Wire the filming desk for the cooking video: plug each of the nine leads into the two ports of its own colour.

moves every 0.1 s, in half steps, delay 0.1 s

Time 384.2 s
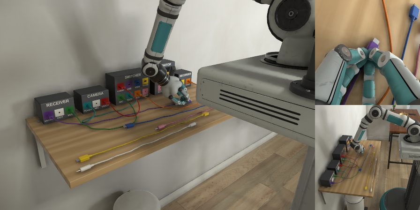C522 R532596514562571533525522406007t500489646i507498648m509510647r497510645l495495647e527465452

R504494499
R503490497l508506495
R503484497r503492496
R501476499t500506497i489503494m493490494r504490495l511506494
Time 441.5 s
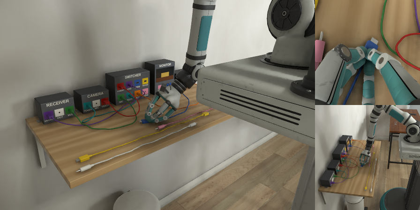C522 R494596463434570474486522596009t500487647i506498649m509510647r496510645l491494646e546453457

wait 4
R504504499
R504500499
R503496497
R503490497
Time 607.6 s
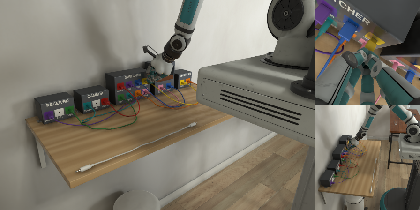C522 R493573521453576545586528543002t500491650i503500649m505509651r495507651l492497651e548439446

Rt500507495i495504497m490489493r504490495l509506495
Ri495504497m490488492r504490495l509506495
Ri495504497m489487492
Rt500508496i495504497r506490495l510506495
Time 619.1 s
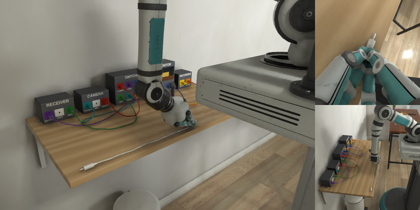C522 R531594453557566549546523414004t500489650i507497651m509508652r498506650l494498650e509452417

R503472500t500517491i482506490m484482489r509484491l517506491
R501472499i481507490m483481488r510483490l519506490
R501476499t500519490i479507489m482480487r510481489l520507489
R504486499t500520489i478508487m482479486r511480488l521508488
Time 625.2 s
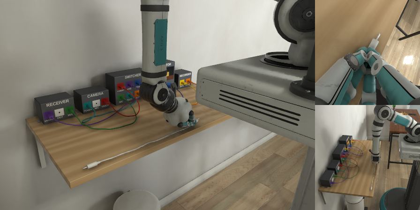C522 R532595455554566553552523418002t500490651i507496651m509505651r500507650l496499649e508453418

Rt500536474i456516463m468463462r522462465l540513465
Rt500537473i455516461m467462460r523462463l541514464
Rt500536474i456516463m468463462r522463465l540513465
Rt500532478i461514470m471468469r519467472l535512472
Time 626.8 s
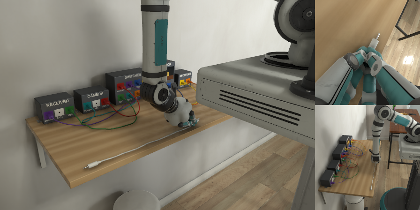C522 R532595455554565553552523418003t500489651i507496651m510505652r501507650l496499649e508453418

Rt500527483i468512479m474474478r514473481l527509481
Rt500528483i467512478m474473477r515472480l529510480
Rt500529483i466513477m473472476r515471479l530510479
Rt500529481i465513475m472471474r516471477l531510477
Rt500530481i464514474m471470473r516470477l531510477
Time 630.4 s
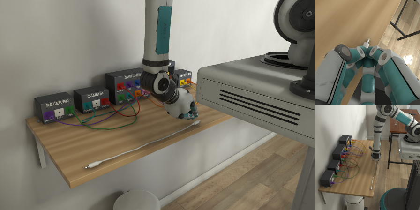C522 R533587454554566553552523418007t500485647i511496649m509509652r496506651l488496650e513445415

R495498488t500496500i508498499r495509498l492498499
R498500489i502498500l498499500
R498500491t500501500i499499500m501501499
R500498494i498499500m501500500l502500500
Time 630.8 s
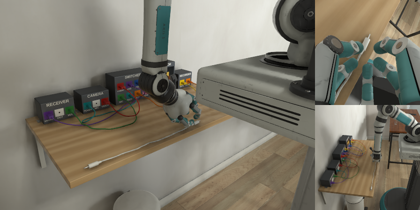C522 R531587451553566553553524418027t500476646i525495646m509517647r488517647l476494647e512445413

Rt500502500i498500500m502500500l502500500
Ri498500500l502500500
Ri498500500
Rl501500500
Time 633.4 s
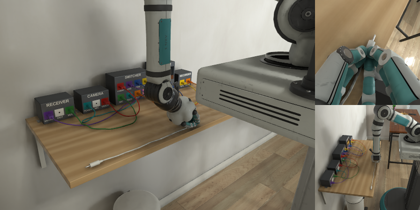C522 R535595457553566554553524419007t500487650i510496650m510509652r498508650l492494649e509453420

Rt500512497i495503498l508506498
Rt500513497
Rt500515495i490504495m489490494r502491496
Rt500516491i484506492m486485491r506486493l513507493
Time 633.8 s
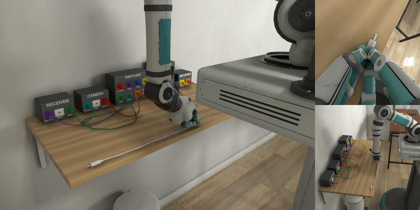C522 R535595457553565554553524419007t500487652i509496651m510509653r498508651l494495651e509453420

Rl513507493
Rm486485491r506485493
Rm486486491
hold
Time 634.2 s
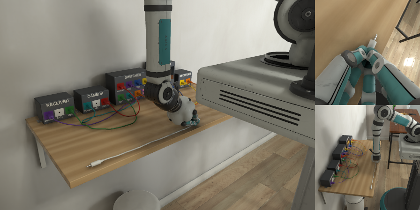C522 R535595457553565554553524419005t500487651i508496651m510507652r499507650l494496650e509453420

Rt500516492
hold
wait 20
R507504502
R507502502
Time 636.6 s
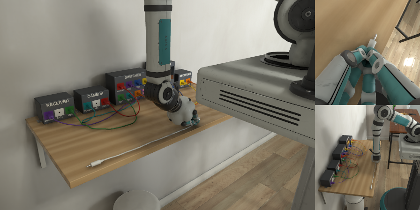C522 R535595457553565554553524419004t500487651i508496651m510507652r499506650l494496650e509453420

R506500500
R506496500t500516492i484507492m485486491l514506493
R506492500t500517491i483507491m484485490r507486492l516507492
R506490500t500518491i482507490m484483489r508485491l517507491
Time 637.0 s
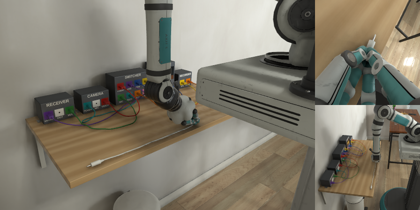C522 R535594457553566554553524419004t500488651i507496651m509507652r498506650l494497650e510452420

R503484500t500518490i481508489m484482488r510483490l518507490
R503478500t500519489i480508488m483481487r511482489l520508488
R503472500t500520489i478509487m482480486r511482488l522508487
R504468499t500521488i477509486m481479485r512481487l523508486
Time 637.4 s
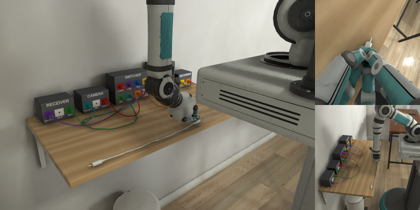C522 R535591457553566554553524419003t500489650i507496651m509507652r498506650l493497651e512449419

R504478499t500522488i475509485m480478484r513480486l525509485
Rt500509495i493505497m490493496r502495498l507504497
Rt500508495i495505497m492495496r502496498l505503497
Rt500508495i496505497r502496498l504503497
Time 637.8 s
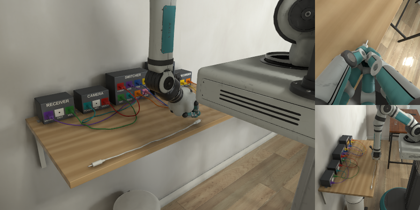C522 R535587457553566554553524419004t500488651i507496651m509507652r498506650l492496651e514445418

Rt500509495i494505497m491492496r504494497l507504497
Rt500510495i493506496m491491495r505493496l508505496
Rr505492496l509505496
Ri493506496m491490494
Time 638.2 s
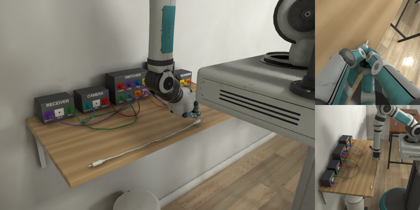C522 R535587457553566554553524419005t500488650i507497651m509509652r497507651l491497651e514445418

Rt500509495
Rm490489494l508504496
Rr505491495
Rt500508495r506491495l507504495
R500500497t500504496i497504497m491492495r504494497l504503496
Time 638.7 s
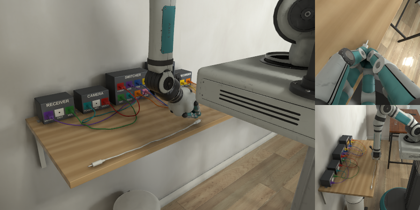C522 R535587457553566554553524419005t500488649i507498651m509509653r498507651l492497651e514445418

R499498493t500496497i506501498m497500496r498501498l494500497
R498498491500498500500t500489498i518498499m502507495r492511499l486497497
R498498489t500489499i516498497m504511497r492511497l485497497
R497500487500498500500t500492500i513499498m502506496r494509497
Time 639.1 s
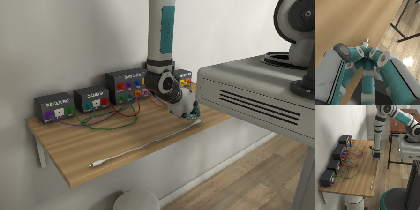C522 R535587456553566554554524419010t500484647i511497649m509511651r496508650l487496649e514445417

R497498487t500497500i505499498m502504498r496504498l494498499
R496498490499498501500t500500499i501499499l499499500
R498498491t500501500i500499500
R500500494500498500500i499499500m501500500l502500500
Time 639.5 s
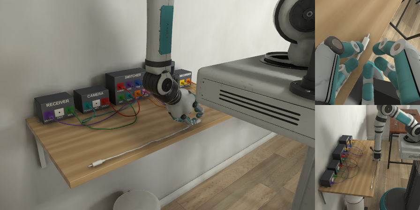C522 R533587453552566555555523420026t500477647i522496647m511517647r489516647l477494647e513445415

Rt500501500i499499500m501500500
Rt500501500i499499500r499500500
Ri499499500l501500500
Rt500501500
Rl501500500
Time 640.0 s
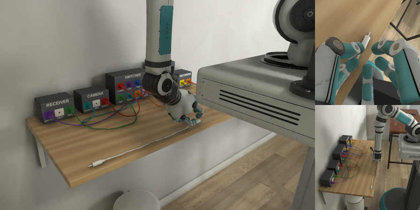C522 R533587453551566555555523420026t500478647i521494647m512517647r488517647l479494647e512445414

Rt500501500i499499500l501500500
R508502506l501500500
R515508516i499500500
R520514525
R520518528
R516518521
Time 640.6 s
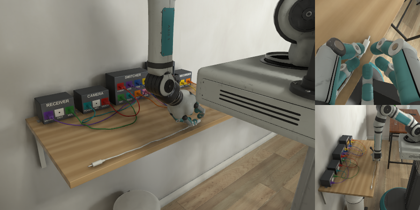C522 R535589456551566555555523420025t500479647i520493647m512517647r488517647l479494647e513447417

R511518512
R507516505
R504512502t500501500i499500500m500499500r501499500l501500500
R503508500t500505500i496501500m497496500r503496500l504501500
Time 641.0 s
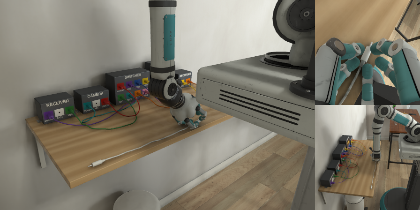C522 R537593459551566555555523420025t500479647i520494646m512517647r488517647l480494647e512450422

R503508500i495501500r502496500l503502500
R504508502t500505500i495502500m497496500r502495500l503502501
Rt500505500i495502500m497496500r501496500l502503501
R506504500t500505500i495502500m497496500r501496500l502503501
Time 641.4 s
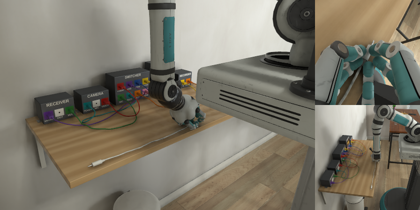C522 R537595459551566555555523420015t500484647i516495647m510513647r493512646l487494645e511452422

Rt500505500i495502500m497495500r501495501l503503501
Rt500506499i495502499m496495499r501495500l503503500
Rt500507499i494502499m495494499r502494500l504504500
Rt500507499i493502500m494493501r503492501l505504500
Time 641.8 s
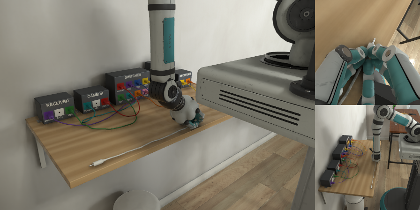C522 R537595459551566555555523420008t500488648i512496647m508510648r495510648l489494647e511452422

Rt500508498i492502501m494492500l507505501
Rt500510498i491503500m492491497r504491498l508505500
Rt500511498i490503498m491490495r504491497l509505498
Rt500512497i490504496m491491495l509505497
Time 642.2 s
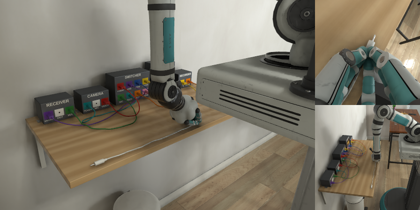C522 R537595459551566555556524420006t500488650i510496651m509509652r497509651l491495651e511452422

Rt500514494i489504495m490489494r505489495l510506495
Rt500526484i470510481m478473480r516473482l529512482
Rt500539470i452516459m467457457r528458459l547518459
Rt500548455i442519432m461449430r534451433l557520433
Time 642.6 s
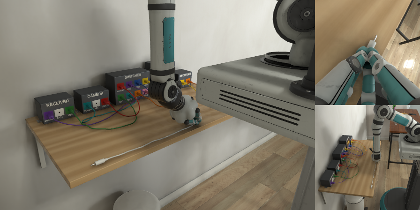C522 R537595459551566555556524420003t500490651i508497651m508508652r497507651l492497651e511452422

Ri443519432r533452433l556518433
hold
Rm461450430
hold
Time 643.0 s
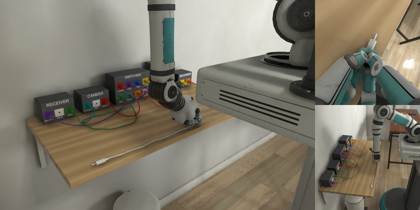C522 R537595459551566555556524420001t500492650i506498650m508507652r499506650l495499650e511452422

Rr531451433
hold
hold
hold
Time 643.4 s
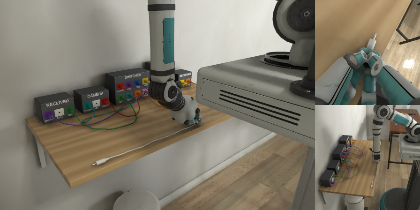C522 R537595459551566555556524420001t500492650i506498650m509506652r500507650l495499650e511452422

hold
hold
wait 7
R503498500
R503496500
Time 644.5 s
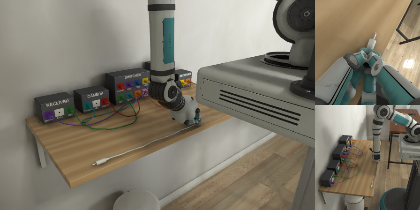C522 R537595459551566555556524420001t500492650i506498650m509506652r500507650l495499650e511452422

R506494500t500547457
R504490499
R503488500
R503488500
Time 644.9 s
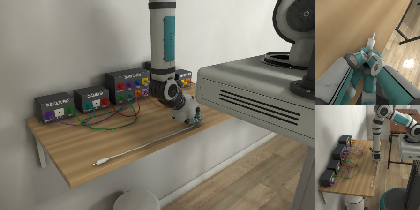C522 R537594459551566555555523420002t500491650i505498650m509506652r500507650l495499650e511451422

R503484500
R503478500
R503470500
R503468500
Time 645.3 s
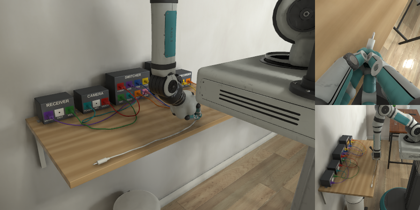C522 R537590459551566555556523420002t500491650i505498650m510506652r501507650l495499650e513448421

R503480497
hold
R501498501
hold
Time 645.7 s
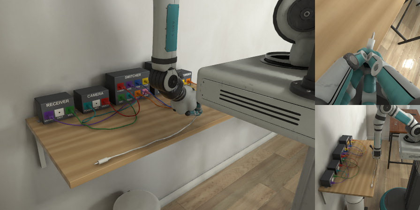C522 R537586459551566555556523420002t500491650i505498650m510506652r501507650l495499650e516444419

hold
hold
hold
hold
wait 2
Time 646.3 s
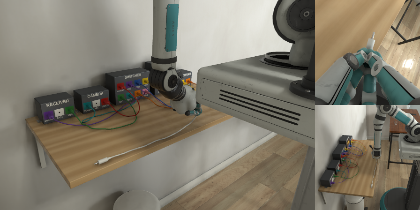C522 R537586459551566555555523420002t500491650i505498650m510506652r501507650l495499650e516444420

hold
hold
hold
hold
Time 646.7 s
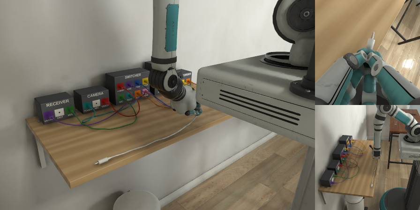C522 R537586459551566555555523420002t500491650i505498650m510506652r501507650l495499650e516444420

hold
hold
hold
hold
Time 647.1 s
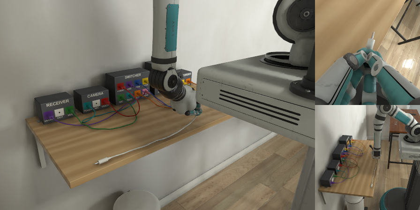C522 R537586459551566555555523420002t500491650i505498650m510506652r501507650l496499650e516444420

hold
hold
hold
hold
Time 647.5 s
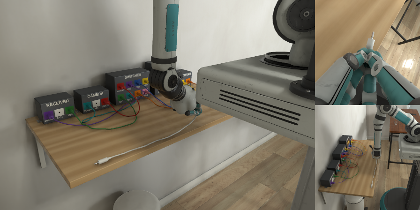C522 R537586459551566555555523420002t500491650i505498650m510506652r501507650l496499649e516444420

hold
hold
hold
hold
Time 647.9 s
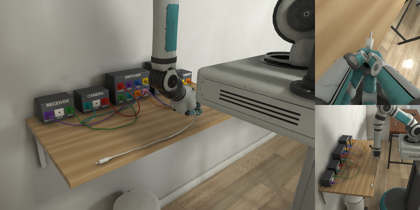C522 R537586459551566555555523420002t500491650i505498650m511505652r502507650l496500649e516444420

hold
Rl555515435
Rl555515435
Rl555515435
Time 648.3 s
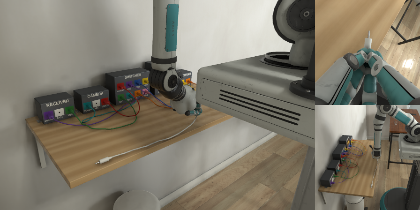C522 R537586459551566555555523420002t500492650i506498650m511505652r502507649l495500649e516444420

Rl555515434
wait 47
R499490501
R490480504500498500500
R478468509499494501500
R464460511497488503500
